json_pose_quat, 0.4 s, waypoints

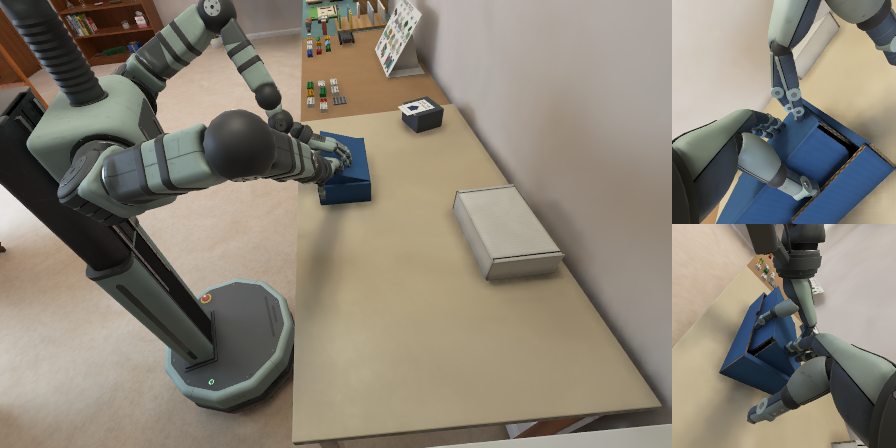R 496 -53 888, 13 17 -98, 59 78 21, 81, tips 13 -11 103, 18 90 104, 4 90 105, -10 90 102. L 538 29 875, 21 -8 -97, -91 36 -22, 81, tips 13 9 103, 18 -84 105, 4 -87 106, -10 -89 102. Base. Camera 336 -746 1462, 16 67 -72, 94 -32 -9
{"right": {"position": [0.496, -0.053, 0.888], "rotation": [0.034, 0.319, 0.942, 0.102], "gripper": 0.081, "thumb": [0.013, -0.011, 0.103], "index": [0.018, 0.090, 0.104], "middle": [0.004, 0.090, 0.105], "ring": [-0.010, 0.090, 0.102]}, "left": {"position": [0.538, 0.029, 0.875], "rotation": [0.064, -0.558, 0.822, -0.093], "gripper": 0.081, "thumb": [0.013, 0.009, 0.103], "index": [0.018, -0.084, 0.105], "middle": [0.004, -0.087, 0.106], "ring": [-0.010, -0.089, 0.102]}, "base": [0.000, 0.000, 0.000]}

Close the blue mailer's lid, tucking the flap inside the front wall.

{"right": {"position": [0.496, -0.054, 0.887], "rotation": [0.033, 0.317, 0.943, 0.099], "gripper": 0.080, "index": [0.020, 0.084, 0.106]}, "left": {"position": [0.538, 0.030, 0.876], "rotation": [0.059, -0.558, 0.823, -0.087], "gripper": 0.066, "thumb": [0.013, 0.005, 0.104], "index": [0.018, -0.077, 0.107], "middle": [0.004, -0.089, 0.105], "ring": [-0.011, -0.090, 0.102]}}
